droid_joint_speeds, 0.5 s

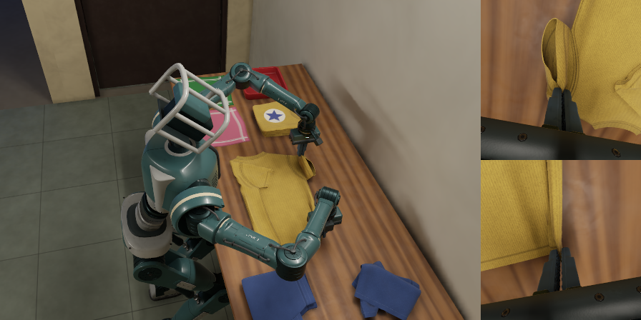R joints 95 50 -98 100 -90 84 -40, 485 -241 38, 6 -1 -100, 100 -1 6, 5. L joints 112 22 -118 77 -65 78 -43, 537 130 84, -2 1 -100, -100 0 2, 2. Torso joints 254. Base. Camera -114 -1090 1384, 22 67 -71, 96 -26 5

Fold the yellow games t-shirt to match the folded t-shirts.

[0.06, 0.12, 0.03, 0.24, -0.07, 0.00, 0.13, 0.94, 0.26, 0.18, 0.07, 0.44, 0.04, 0.08, 0.25, 1.00, 0.000, 0.000, 0.000, 0.000]
